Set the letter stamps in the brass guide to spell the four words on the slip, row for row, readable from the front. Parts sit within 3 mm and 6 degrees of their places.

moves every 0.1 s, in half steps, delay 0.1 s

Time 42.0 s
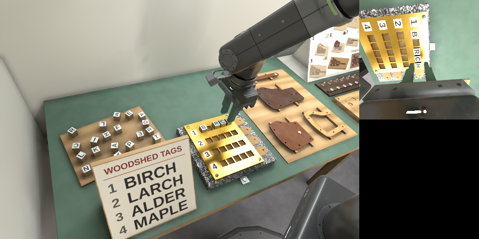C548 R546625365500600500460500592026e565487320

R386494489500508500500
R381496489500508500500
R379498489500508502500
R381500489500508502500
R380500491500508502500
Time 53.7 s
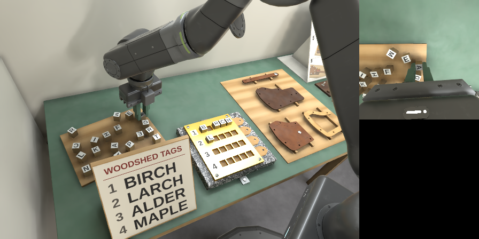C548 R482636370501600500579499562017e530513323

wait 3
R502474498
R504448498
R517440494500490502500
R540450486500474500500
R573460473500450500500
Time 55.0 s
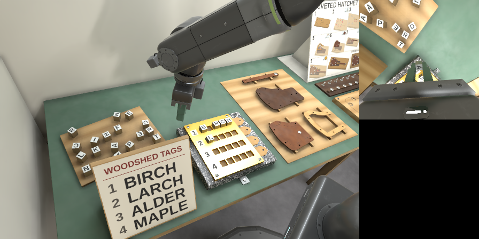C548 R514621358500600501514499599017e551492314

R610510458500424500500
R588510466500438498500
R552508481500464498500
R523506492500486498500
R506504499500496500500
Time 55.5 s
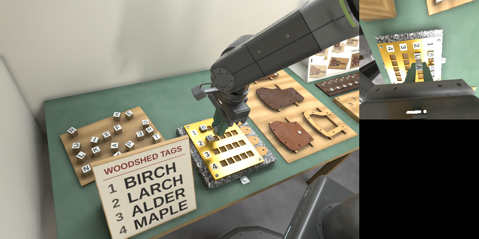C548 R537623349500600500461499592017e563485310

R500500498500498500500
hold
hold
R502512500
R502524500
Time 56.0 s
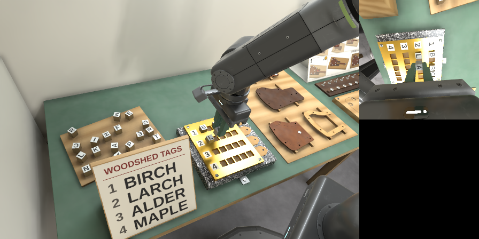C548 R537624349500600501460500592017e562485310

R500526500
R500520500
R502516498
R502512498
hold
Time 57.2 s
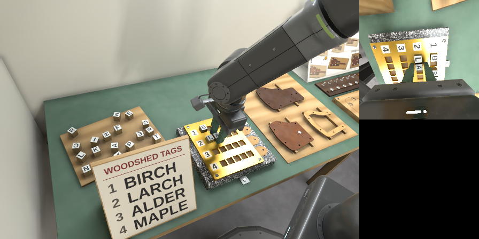C548 R537631349500600500460500592026e557489314

hold
R500480498
R498464498
R484464499500498500500
R464476501500492500500
R426486501500486500500
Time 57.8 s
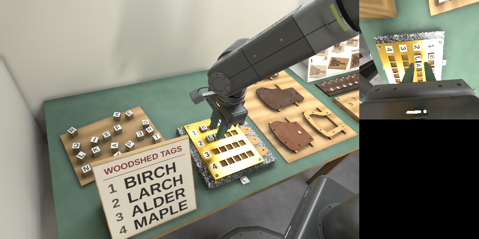C548 R534625350500600500459500591026e560486311

R394490500500480500500
R375494500500478500500
R369498500500476502500
R369498500500476502500
R369498500500476500500
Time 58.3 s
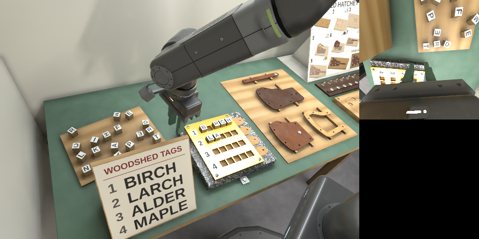C548 R503623350500600500441500581026e548492309

R369498502500476500500
R369500502500476502500
R371498502500476502500
R371500500500476502500
R369506500500476502500
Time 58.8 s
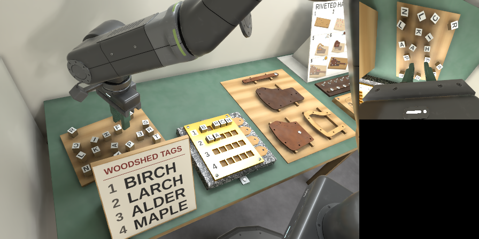C548 R467623350501600500424500566026e530506309

R373514500500476502500
R389522502500480502500
R411526502500484502500
R447524503500490502500
R480518502
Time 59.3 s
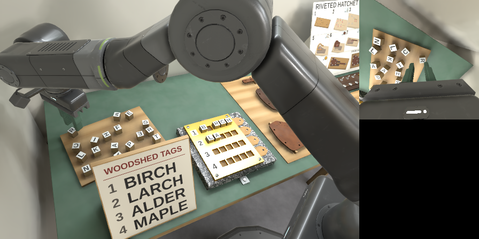C548 R437629350501600500413501550026e512530310

R498506500
hold
R502498500
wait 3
R504498500
hold
R504496500
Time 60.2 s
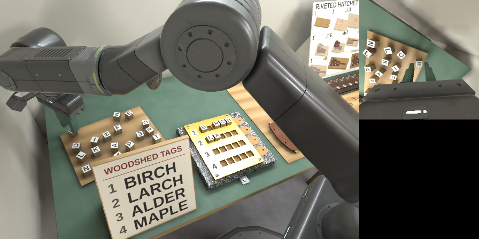C548 R436630351500600500413500550026e510534310

hold
hold
hold
R502512500
R502526500
R502526500
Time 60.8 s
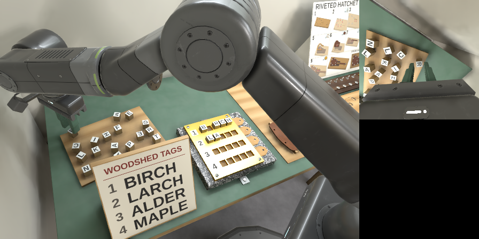C548 R436632351500600500413500550026e510534310

R502516500
R504508500
R504502500
hold
R502498500500500500474
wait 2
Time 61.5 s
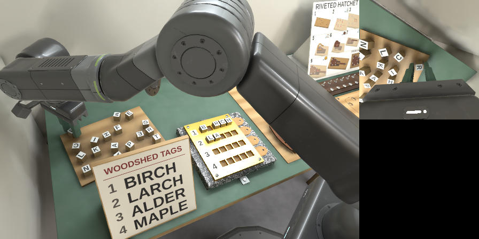C548 R436636351500600500413500550026e509536310

hold
hold
hold
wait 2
R502470500
R506446501
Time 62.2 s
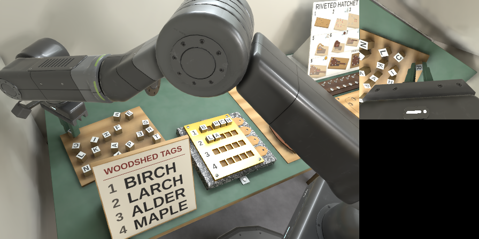C548 R436636351500600500413500550017e509536310

R520440500500504502500
R544450500500508500500
R580460501500514500500
R614470503500520500500
R634482503500522500500
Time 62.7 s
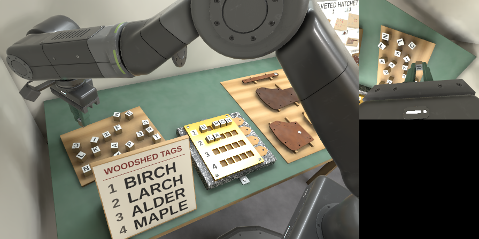C548 R449623351500600500418500557017e517522309

R641490501500522498500
R641496501500524498500
R641498501500524498500
R643500501500524498500
R643500501500524500500
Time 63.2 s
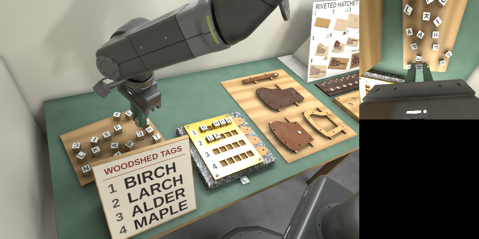C548 R486621351500600501432499573017e537500309

R641498501500524500500
R641498501500524498500
R641502501500524498500
R637506501500524498500
R620508501500520500500
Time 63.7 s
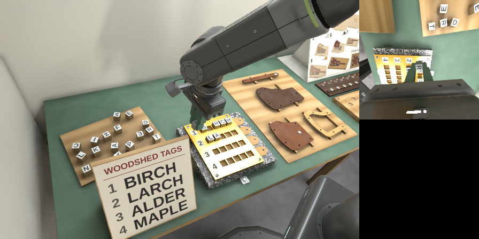C548 R525622352500600501451499587017e556488310

R596510501500516500500
R558510499500510498500
R524506498
hold
R500500500
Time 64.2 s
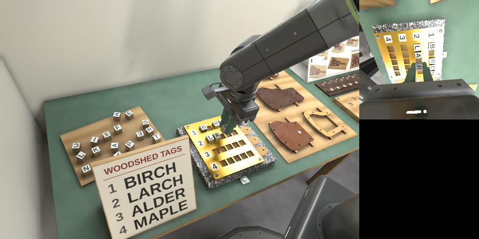C548 R542624352500600500460500592017e565484312

hold
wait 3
R500500498
R498500498
hold
hold
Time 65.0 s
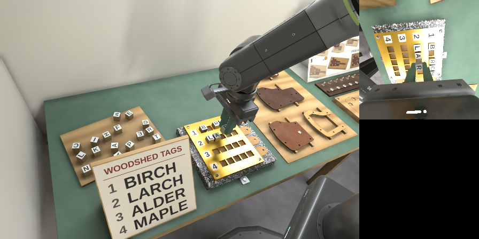C548 R542624352500600501460500592017e564485312

hold
R502512498
R502524498
R502524500
R500520500
R500516498
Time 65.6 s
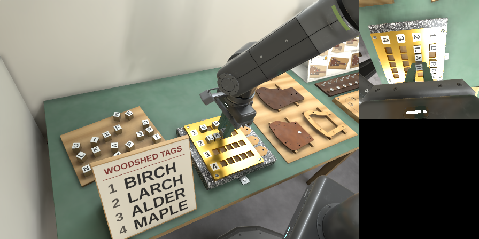C548 R542628352500600500460500592017e561487315

R502512498
hold
hold
hold
R500500498500500500510
R500500498500500500508
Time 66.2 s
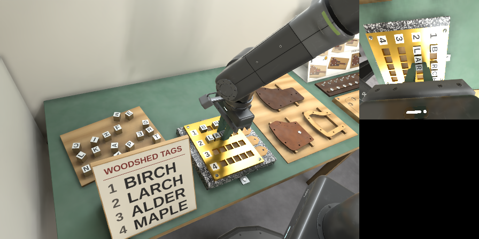C548 R542631352500600500460500592017e559488316

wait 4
R502498500
hold
hold
hold
R500480498
R498462498
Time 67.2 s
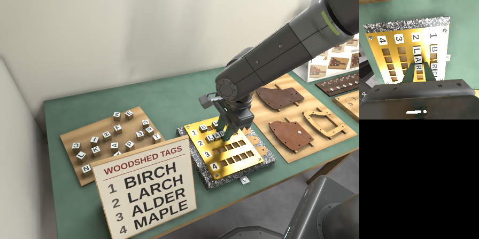C548 R542631352500600500460500592025e559488316

R484464499500502500500
R464478499500504500500
R426486499500506500500
R394490498500510500500
R376494494500512500500
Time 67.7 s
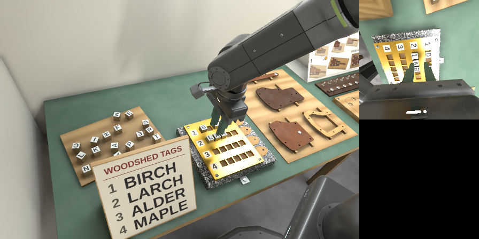C548 R533624352500600501463500593025e560486311

R370498490500512502500
R369498488500510502500
R369498486500510502500
R369498484500512502500
R371498482500512502500
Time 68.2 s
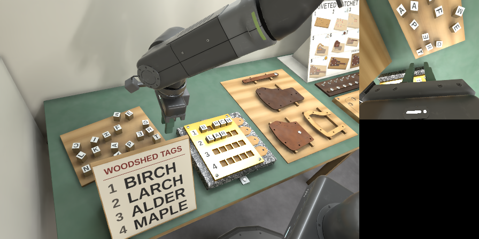C548 R497623349501600501473500596025e544495309

R371500478500512500500
R372500474500512500500
R372506472500512502500
R376514472500512502500
R392522474500510502500
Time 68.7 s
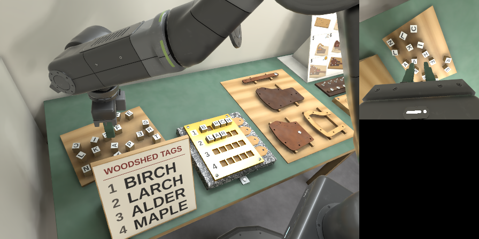C548 R461624343501600501484500599025e525510305

R416526476500508502500
R451524485
R482518496
R498508500
hold
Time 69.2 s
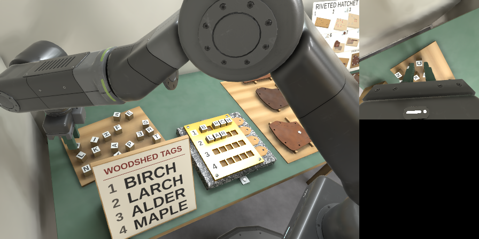C548 R442630338501600500490500599025e514524303

hold
hold
hold
R504496502
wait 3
R502512500
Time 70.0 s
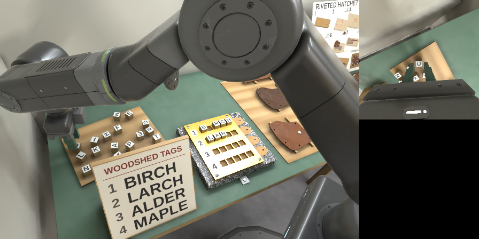C548 R442630338500600500490500599025e514524303

R504524500500502500500
R504526498
R502518500
R502508500
hold
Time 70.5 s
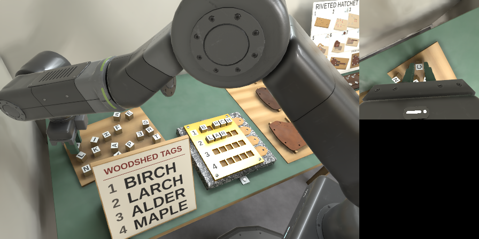C548 R442636338501600500491500600025e512527303

hold
R502498500500500500475
hold
hold
hold
hold
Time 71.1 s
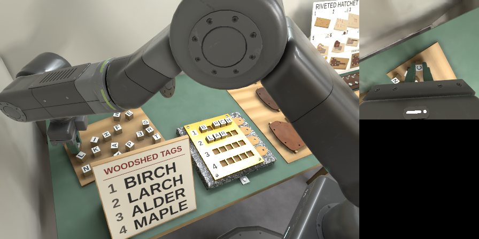C548 R442636338501600500491500600017e512527303

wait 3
R502472500
R506446501500502502500
R520438502500514502500
R544450506500530500500
R579462511500560500500
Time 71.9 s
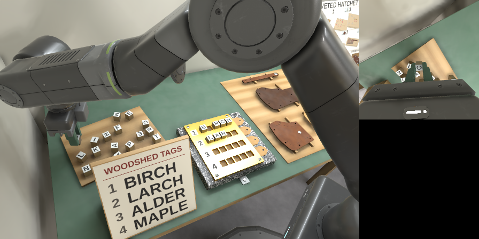C548 R445626338500600500498500600017e516521303

R615470517500586500500
R635482521498600500500
R639492521498604500500
R639498521500606498500
R641498521500608498500
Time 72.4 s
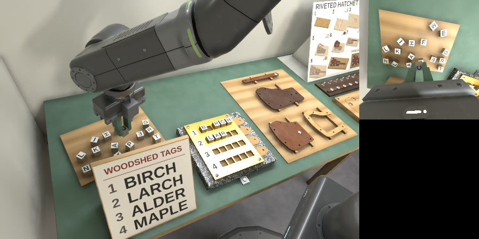C548 R477621343500600500574500567017e533502305

R641498521500608500500
R641498521500606500500
R639498519498606498500
R639498519498608498500
R639502521500608500500
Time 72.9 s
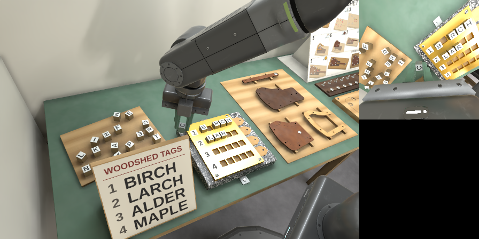C548 R515621349500600499596500472017e552489308

R635506521502604500500
R619508517500590498500
R595510513500574498500
R557508509500544498500
R524506504500518498500
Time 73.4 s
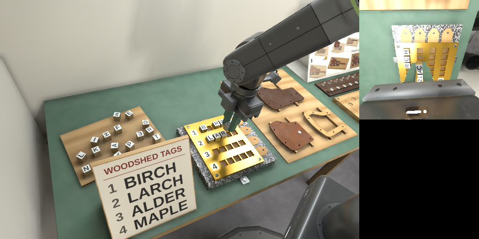C548 R546623354499600499544500410017e567484313

hold
hold
hold
R500500498
R500502498
R500512500
